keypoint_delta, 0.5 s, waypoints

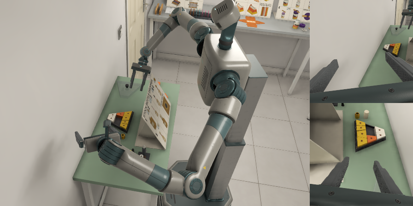R -70 1214 1479, -22 76 -62, -94 0 34, 66. L -217 891 784, -41 48 78, 91 12 40, 128. Base. Camera 1350, 3 67 74, 100 -5 0

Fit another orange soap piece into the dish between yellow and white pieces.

R637514582463504502481505538 L500500499 B500500500
